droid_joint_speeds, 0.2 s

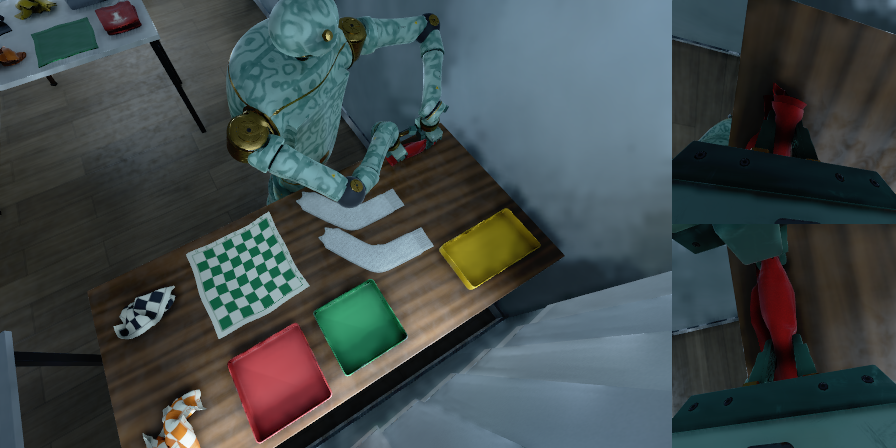R joints 77 -10 -101 90 -155 72 26, 369 217 22, 22 45 -87, 90 -44 0, 24. L joints 87 63 -104 118 88 -92 -27, 429 330 17, 9 18 -98, 90 -43 1, 20. Torso joints 256. Base. Camera 587 -554 1005, -24 35 -91, 83 56 0

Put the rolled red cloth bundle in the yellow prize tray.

[0.00, 0.00, 0.00, 0.00, 0.00, 0.00, 0.00, 0.85, 0.00, 0.00, 0.00, 0.00, 0.00, 0.00, 0.00, 0.89, 0.000, 0.000, 0.000, 0.00]
